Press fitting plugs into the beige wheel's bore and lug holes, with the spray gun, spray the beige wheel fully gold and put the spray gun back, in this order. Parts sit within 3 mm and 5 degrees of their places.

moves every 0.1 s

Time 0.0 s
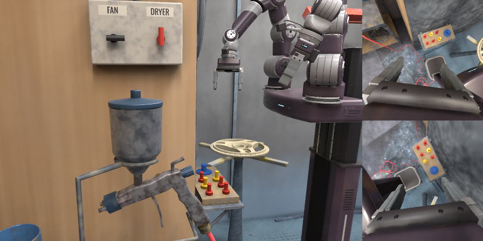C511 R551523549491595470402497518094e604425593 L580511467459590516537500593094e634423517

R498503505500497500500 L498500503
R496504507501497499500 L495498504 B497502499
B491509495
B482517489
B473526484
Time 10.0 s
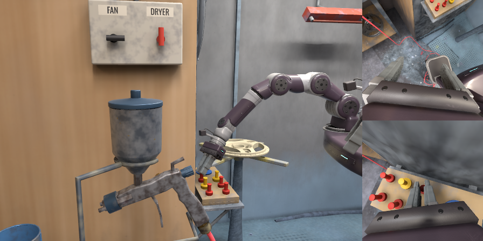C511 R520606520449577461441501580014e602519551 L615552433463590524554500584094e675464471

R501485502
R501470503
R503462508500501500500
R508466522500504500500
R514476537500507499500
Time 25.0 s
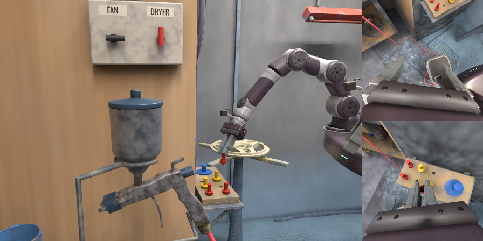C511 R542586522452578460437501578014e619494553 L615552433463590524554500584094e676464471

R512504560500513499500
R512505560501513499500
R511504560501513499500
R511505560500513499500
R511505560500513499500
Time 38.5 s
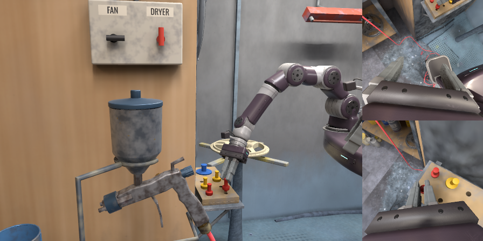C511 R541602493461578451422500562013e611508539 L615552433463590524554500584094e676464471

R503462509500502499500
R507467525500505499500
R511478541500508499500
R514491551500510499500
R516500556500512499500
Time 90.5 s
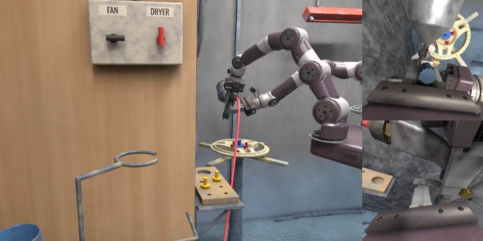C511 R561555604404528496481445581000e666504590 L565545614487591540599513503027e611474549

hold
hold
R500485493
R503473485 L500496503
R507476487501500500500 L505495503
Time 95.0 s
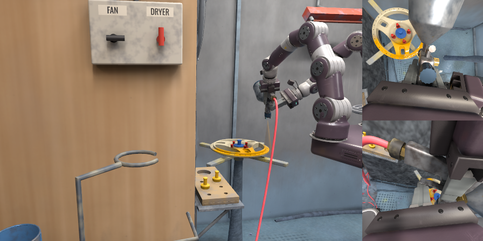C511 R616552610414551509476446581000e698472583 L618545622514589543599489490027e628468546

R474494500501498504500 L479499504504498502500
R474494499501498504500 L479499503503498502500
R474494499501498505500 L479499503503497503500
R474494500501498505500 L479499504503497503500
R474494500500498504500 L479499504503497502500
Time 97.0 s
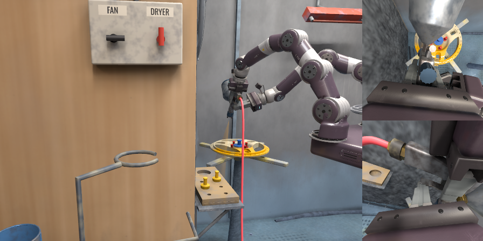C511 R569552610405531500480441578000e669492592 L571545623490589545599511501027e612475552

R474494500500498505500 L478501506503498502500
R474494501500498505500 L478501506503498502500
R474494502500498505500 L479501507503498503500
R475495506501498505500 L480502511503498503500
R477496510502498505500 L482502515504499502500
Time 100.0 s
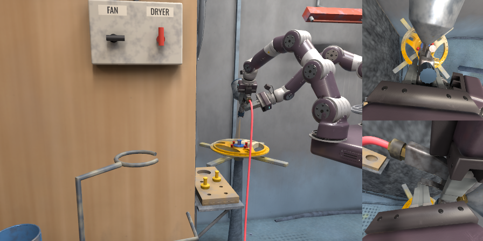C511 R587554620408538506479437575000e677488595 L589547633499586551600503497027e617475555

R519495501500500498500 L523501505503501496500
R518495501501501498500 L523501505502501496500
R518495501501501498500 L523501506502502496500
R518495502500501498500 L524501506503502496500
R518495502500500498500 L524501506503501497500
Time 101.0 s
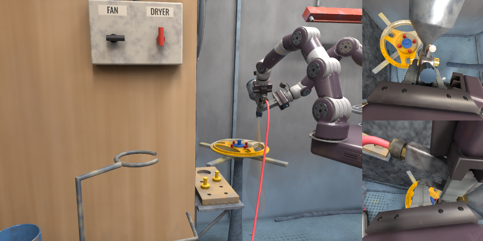C511 R610555621413548511476440576000e691478591 L613547633511586550599492491027e624472553

R518497502500501498500 L524502506503501496500
R518497502500501498500 L524502506502501496500
R518497504501500498500 L523502507503501496500
R516498508502500498500 L521503511504500496500
R512499514502500499500 L517504517505500497500
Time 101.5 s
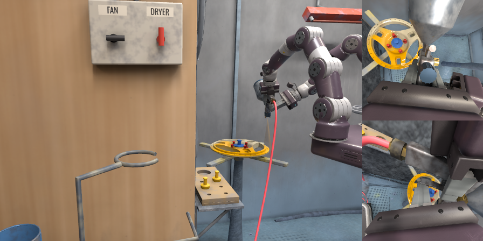C511 R622556622416552513475440576000e697475589 L624548635517585550598487489027e628472554

R505501521503500499500 L511505524505499498500
R497502525504499500500 L503506528506499499500
R488501522504499502500 L494505524506498500500
R481499514503498503500 L487503518506498500500
R477495506502498503500 L483500510505498501500
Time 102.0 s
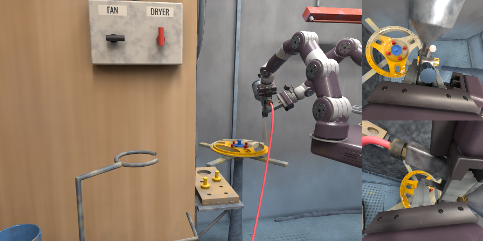C511 R619558632415551514474437573000e695479595 L622550644516582554599488489027e626476560

R475493501502498504500 L480499505503497502500
R474493499501498505500 L479499503503497502500
R474494500 L480500504503498502500
R473494500500498504500 L479500505503498502500
R474494501501498505500 L479500505503498502500
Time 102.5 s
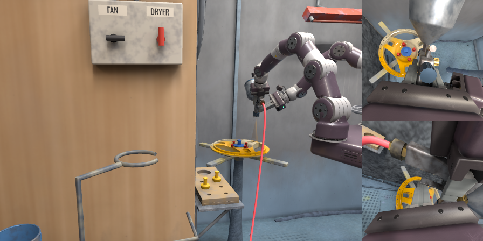C511 R608558632413547512475435572000e689483597 L610549644510583555599493492027e623477560

R474493500501498505500 L479500504503498502500
R474493500500498505500 L480500504503498503500
R474493500500498505500 L480500504503498503500
R474493500501498505500 L479500505503498502500
R474493501501498504500 L479500505502498502500
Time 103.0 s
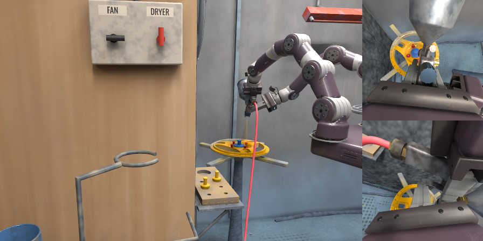C511 R596557631410542511477433571000e682487599 L598549644504583556600498495027e619478560

R474494501500498504500 L479501505502498502500
R474494501500498505500 L480501506503498502500
R474494501500498505500 L479501505503498502500
R474493501500498505500 L479500505503498503500
R474493501501498505500 L479500506503498503500
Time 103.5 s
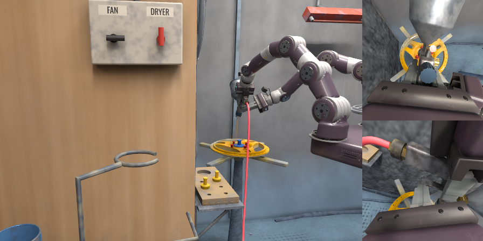C511 R584557631407537508479432571000e676493601 L586549644497583556600504498027e615480562

R474493501501498505500 L479501506503498502500
R474494501500498505500 L479501506503499502500
R474494501500498505500 L479501506503499502500
R474493502500498505500 L479501507503498503500
R474494502500498504500 L479501507502498503500
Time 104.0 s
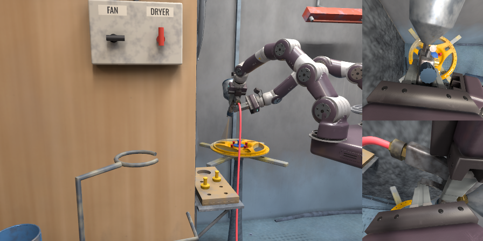C511 R573558632406532506481431570000e669500603 L576549644492582556600509501027e610483563

R473493502500498505500 L479501507502498503500
R473494502500498505500 L479501507503499502500
R473494502500498505500 L479501507503499502500
R473494502500498505500 L478501507503498502500
R473494503500498505500 L478501509503498502500
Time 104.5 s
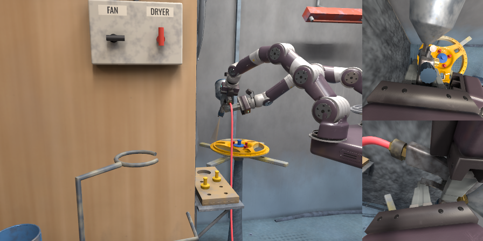C511 R560558632404526503483430570000e663508604 L563549645486582556599515504027e606488565

R475495507501498504500 L480502513503499502500
R478497512502499504500 L483503518504499502500
R485498516502499504500 L491504522505500502500
R492498516502499503500 L498504522506500501500
R495495511 L501502517
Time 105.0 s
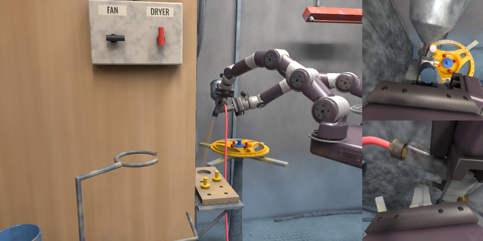C511 R554560638403523502484428568000e659518608 L557551651483580558598518505027e602494569

hold
hold
hold
L500501508
R495494505501500501500 L501502511503501499500
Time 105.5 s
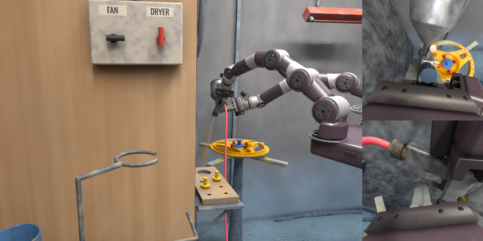C511 R554559638403523503484428567000e659518608 L557551651483580558598518505027e602494569

R497496510502500501500 L503503516504501499500
R500497514503500501500 L506503520505501499500
R506497515502500500500 L512503521505501498500
R513496512502500499500 L518502518505502497500
R517494507502501499500 L522501513504502497500
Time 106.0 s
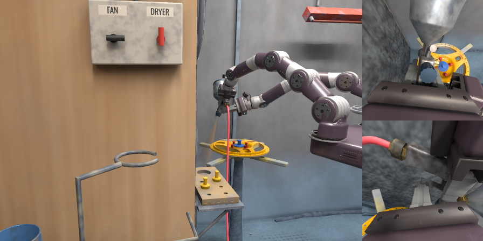C511 R560561644404526505484426565000e661517610 L563552656486578561599515504027e603495571

R518493502501501499500 L523499508504502497500
R518493501500501498500 L523499507503502497500
R518493501500500498500 L523500507503502496500
R518494501500500498500 L523501507503502496500
R518494501501500498500 L523501507503502496500
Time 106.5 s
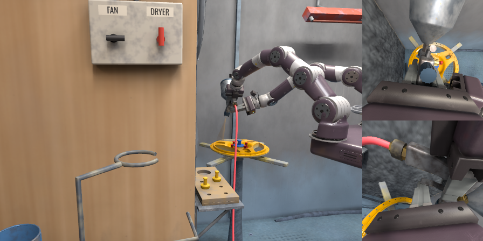C511 R572561643405531508482427565000e667508609 L575551655492579561600510501027e608491569

R519494501501501498500 L524501507502501496500
R519494501500501498500 L524501507503501496500
R518494501500500498500 L524501507503502497500
R518494501500500498500e521464485 L523501506503502497500e516475480
R518494501500501498500 L524501507503502496500e519476482
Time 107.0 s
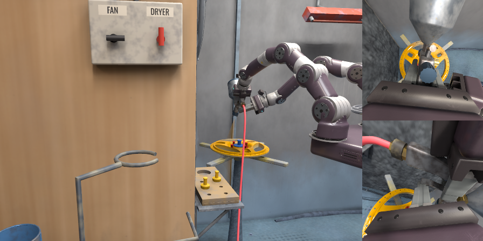C511 R584561643407536511479428566000e673499608 L587551655498579562600504498027e613487568

R519495501500501498500 L524501507503502496500e519476482
R519494501500500498500 L524501506503501496500e519476482
R519495502500500498500 L524501506503501496500e519477482
R518494502501501498500 L524501507502502496500e520479483
R518495502501501498500 L524501507503502496500e519479483
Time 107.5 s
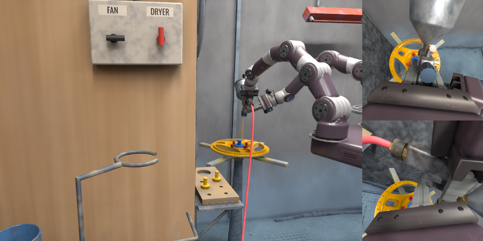C511 R596561643410541514477429566000e680493606 L598551655504579561600499495027e617485567

R518495502500501498500 L524501506503501496500e519479482
R518495502 L524502506503501496500e519479481
R519496502500500498500 L524502506503501496500e519480482
R519496502500501498500 L524502506502502496500e519481483
R518495502500501498500 L524501507502502496500e518481482
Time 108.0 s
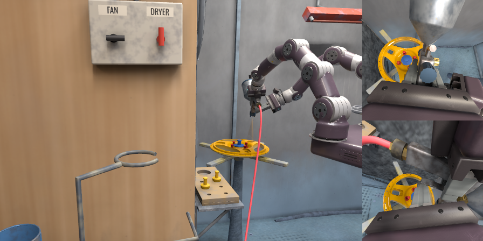C511 R608561643413546516476430567000e686488605 L610552655510579560599493493027e621483567

R518495503500501498500 L524501507503501497500e519481482
R519495503500501498500 L524501507503501497500e519481481
R518497504500501498500 L524502507503501496500e518483483
R517498506501500498500 L523504510503501496500e516485485
R510499512502500499500 L516504515504501497500e514488489
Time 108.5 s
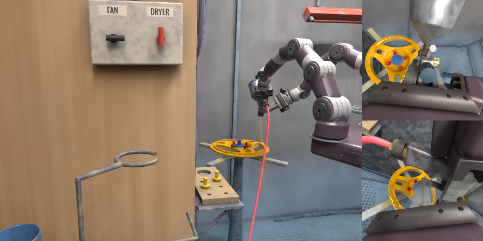C511 R620562644416550518473431568000e692484604 L621552656515578560599488490027e625482567

R498500519503499501500 L504505522505500498500e509492493
R487501523504498502500 L493506527507498500500e506495496
R481501522504498503500 L487505526507498501500e505494495
R480499517503499503500 L487503521506498501500e505492493
R482496510502499503500 L488501514e505488490
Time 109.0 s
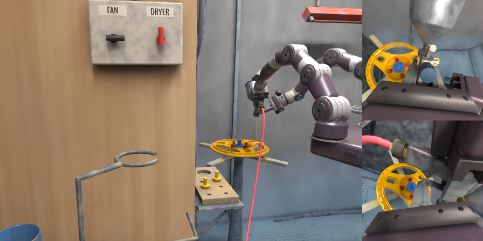C511 R615565653415549518473428564000e689490610 L617555665513575564599490491027e623488573

R483494504502499503500 L489500510504499500500e505485487
R482493502501498504500 L488499507504499501500
R481494501 L487500507504498501500
R481494501500499504500 L487500507503498501500
R481494501501499504500 L488500507503499501500
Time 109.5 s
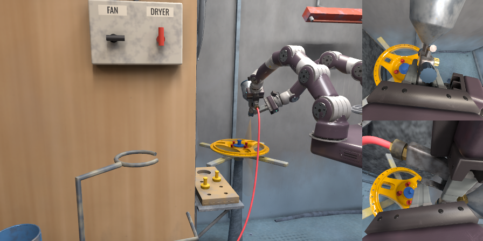C511 R607565654412545518475426563000e685493611 L609554666509575566600494493027e620489573

R481493501501498504500 L488499507503499501500
R481494501 L487500507503499501500
R481494501500498503500 L487500507503499501500
R481494501500498503500 L487500507503499501500
R481493501501498504500 L487500507503499501500
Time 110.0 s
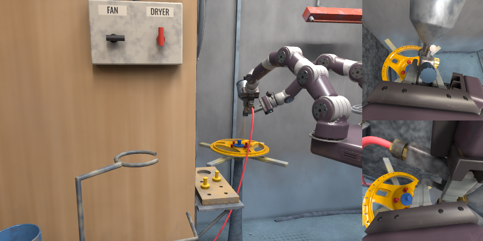C511 R599564654411542516476425562000e681497612 L601554666505575566600498495027e618491574

R481494501 L488500507503499501500
R481494501500499504500 L487500507503499501500
R481493501500499504500 L487500507503499501500
R481494501500498504500 L487500507503499501500
R481494501 L487500508503499501500
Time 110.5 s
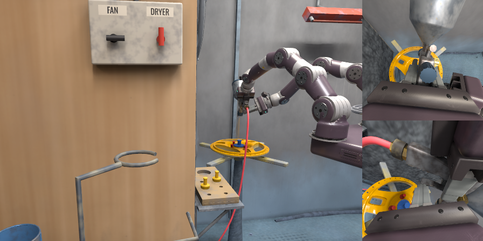C511 R591564654409538514478425562000e677501613 L593554666502575566600501496027e615492574

R481494502501498503500 L487501508503499501500
R481494501501498504500 L487500508503499501500
R481493501 L487500508503499501500
R481493501500499504500 L487500508503499501500
R480494502500498504500 L487501508503499501500
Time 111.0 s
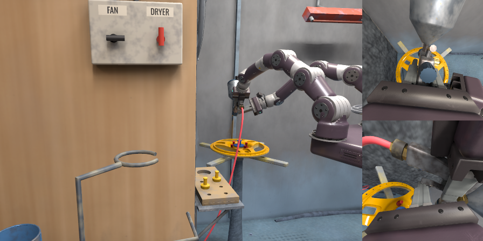C511 R583564654407535513480424561000e673505614 L586554666498575566600505498027e612494574

R480494502 L487501508503499501500
R480494502500498503500 L487501508503499501500
R480493502500498504500 L487501508503499501500
R480493502 L487501508502499501500
R480493502500499504500 L487501509502499501500
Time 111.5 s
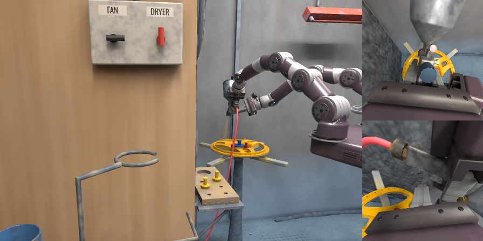C511 R575564654406532511481423561000e669510614 L578554666493575566600509500027e609497575

R480494503500499504500 L487501509
R480494503500498504500 L487501509503499500500
R480493503 L486501509503499501500
R480494502501499504500 L487501509503499501500
R480494503501499504500 L487501509503499501500
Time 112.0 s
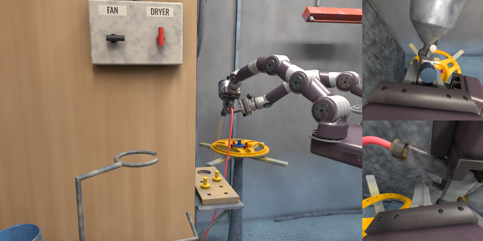C511 R568564655405528510483422560000e665516615 L570554666490574566599512502027e606500576

R480494503500498504500 L487502510503499501500
R480494503 L487502510
R481497507500498503500 L489501508502500501500
R482507516499499503500 L493499503
R484512522 L498498500501500499500
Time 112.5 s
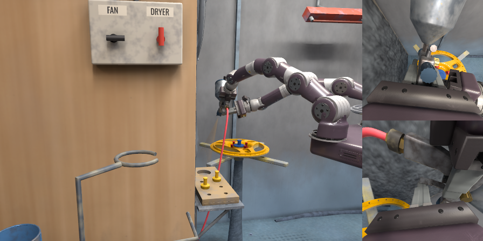C511 R561567658404526508484422561000e662526617 L565554666487573567599514503027e603502576

R489507517 L500499501500499499500
L500499504
hold
hold
hold
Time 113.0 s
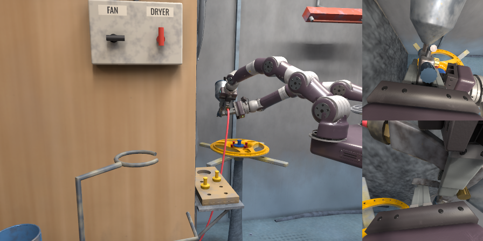C511 R560568659403524508485422561000e661531618 L565555665487574566599514504027e604501575

hold
R493503506
hold
hold
hold
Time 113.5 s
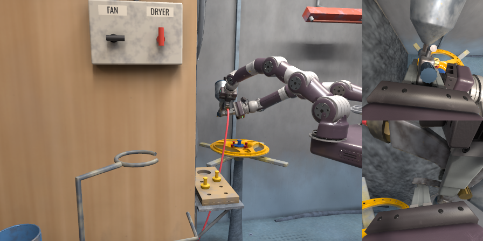C511 R560568659403524508485422561000e661532618 L565555665487574566599514504027e603501575

hold
hold
hold
hold
hold
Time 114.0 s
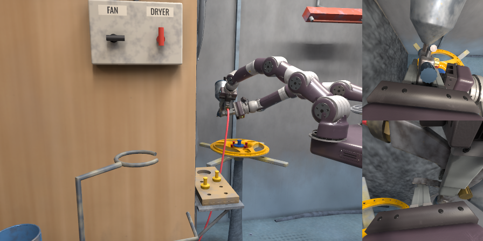C511 R560568659403524508485422561000e661532618 L565555665487574566599514504027e603501575

hold
R502499504 Le510479485
R513497504 Le510479485
R527492503499499500500 Le510479485
R538490501499499499540 L499495504e510477485
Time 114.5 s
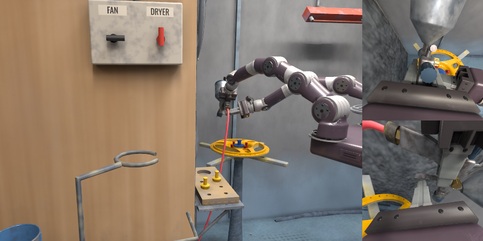C511 R569566659403524508485422561000e665524618 L565555665487574566599514504027e603501575

R545491496498500497540 L500497496e512471480
R549496490497502493540 L501498486501500499500e513460474
R548499482496503489521 L503498471502500499500
R547505476495504485500 L505503458501500498500
R546508473494505483500 L506506450500500498500
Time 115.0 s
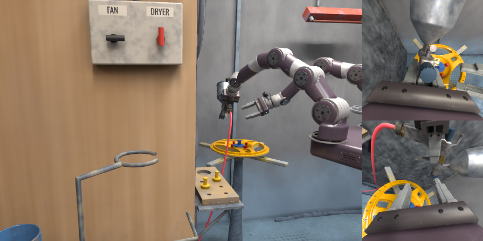C511 R595565649409541511477430567060e678501612 L567557650489572568599512504027e605493567

R546508473493505483500 L506506448500500497500
R546509473493505483500 L507506446
R545508473493505483500 L508506446499501497500
R544508474494505483500 L509506446500501497500
R541507476494505484500 L509507447501500497500
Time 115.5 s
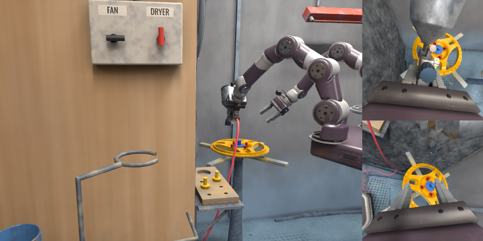C511 R619569633426566514467446577060e689484599 L570561620493572569600508503027e608482549

R531505483495504488500 L508507448500500497500
R521503489497502492500 L508506448500501497500
R510502496498501495500 L508506449501501497500
L508506449501500497500
Re516488480 L508506450501500497500e522481464
